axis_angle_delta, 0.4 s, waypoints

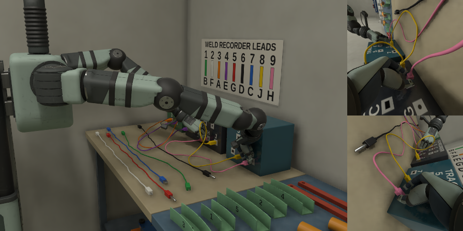R 662 -300 48, 28 -6 -96, 14 99 -2, 3, tips 10 27 105, 14 49 106, 5 37 54, -8 36 49. L 658 -18 47, 64 5 -76, -8 100 0, 4, tips 12 -26 105, 13 -48 106, 6 -38 55, -9 -36 48. Base. Camera -24 -1123 466, 43 87 -24, 90 -44 0

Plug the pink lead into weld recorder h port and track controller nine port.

right position: 0.6 0.1 0.1; rotation: -0.29 -0.95 0.07 3.4; gripper: 0.0; thumb: 0.3 1.0 -0.3; index: 0.2 -1.1 -0.4; middle: 0.0 0.0 -0.1; ring: 0.0 0.0 0.0
left position: 0.5 0.1 0.0; gripper: 0.0; thumb: 0.2 -0.9 -0.2; index: 0.1 0.9 -0.3; middle: 0.0 0.0 0.0; ring: 0.0 0.1 0.1
base: 0.0 0.0 0.0
